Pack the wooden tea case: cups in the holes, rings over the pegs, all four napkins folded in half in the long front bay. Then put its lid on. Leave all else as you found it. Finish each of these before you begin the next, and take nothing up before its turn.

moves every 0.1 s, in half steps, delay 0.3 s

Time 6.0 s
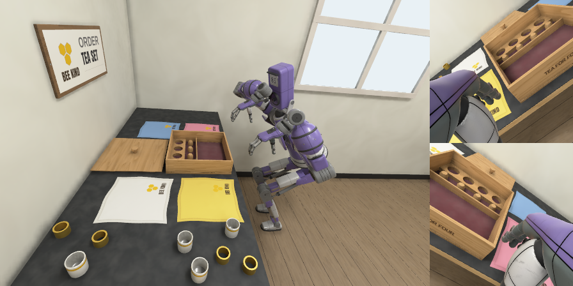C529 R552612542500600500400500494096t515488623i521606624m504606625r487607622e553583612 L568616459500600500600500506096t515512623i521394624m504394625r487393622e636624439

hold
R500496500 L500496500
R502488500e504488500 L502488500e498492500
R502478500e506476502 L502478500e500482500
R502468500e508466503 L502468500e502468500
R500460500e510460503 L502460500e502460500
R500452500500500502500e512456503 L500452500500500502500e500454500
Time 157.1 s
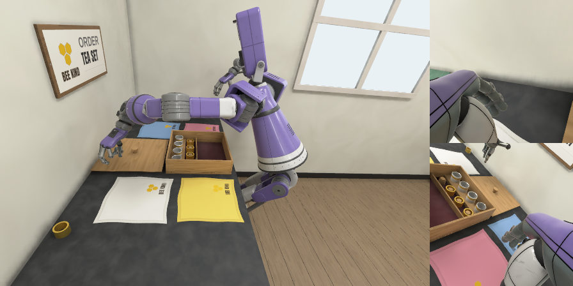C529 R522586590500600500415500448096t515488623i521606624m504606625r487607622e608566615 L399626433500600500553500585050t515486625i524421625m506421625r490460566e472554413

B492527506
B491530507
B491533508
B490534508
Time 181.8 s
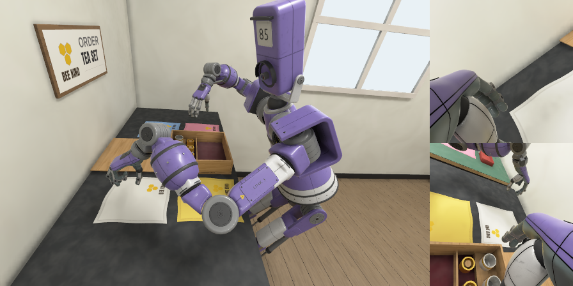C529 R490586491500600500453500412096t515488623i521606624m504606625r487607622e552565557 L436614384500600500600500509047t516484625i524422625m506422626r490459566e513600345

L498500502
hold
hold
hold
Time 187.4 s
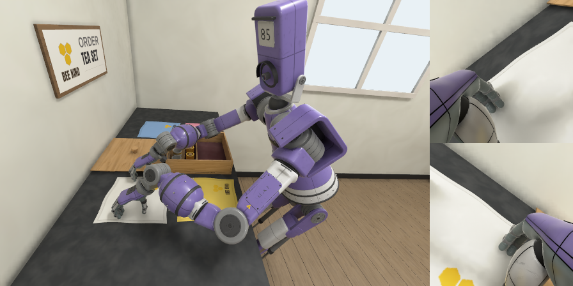C529 R432651432500600500400500491066t515506625i521587626m504588625r488588622e503610494 L436652385500600500600500509066t515493624i521413626m504412625r488412622e524614348

R500506500 L500506500
R500506500 L500508500
R500508500 L500510500
Rm500499500
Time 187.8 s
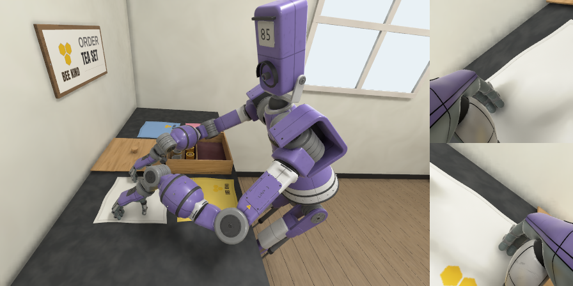C529 R432653432500600500400500491066t515506625i521587626m504588625r488588622e503610494 L436653385500600500600500509065t515493624i521413626m504413625r488412622e524615349

hold
hold
Li500499500
Lm500499501
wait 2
Rt500505500i500495500m500495501r500495500 Lt500494500i500504499m500505500r500504500
Rm500495500 Li500504500
Rr500495500 Li500505500r500505500
Rt500504500i500495500m500495500r500495500 Lt500495500i500505500r500505500
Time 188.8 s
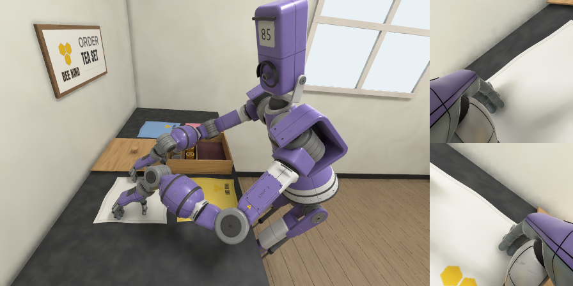C529 R432653432500600500400500491066t515506625i521587626m504588625r488588622e503610494 L436653385499600500600501509065t515494624i521413626m504413625r488412622e524615349

Rt500505500i500495500m500495500r500495500 L502510498t500495500m500505500r500505500
Rr500495500 Lt500495500i500505500r500505500
Ri500495500m500495500r500495500 Li500505500m501500500r500505500
Rt500505500i500495500m500495500r500495500 L502510498500500498500t500495500i500505500r500505500
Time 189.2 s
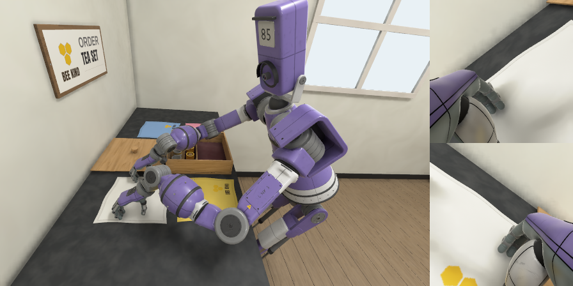C529 R432653432499600500400499491061t515508624i521582626m504585625r488582622e503610494 L435653386499600500600501509060t515491624i521417625m504414625r488417622e524615349

Ri500495500r500495500 Lt500495500r500505500
Rt500505500i500494500m500495500r500495500 Lr500506500
Rt500506500i500494500m500495500r500495500 Lt500494500i500501500r500506500
Ri500494500m500495500r500495500 Lr500506500
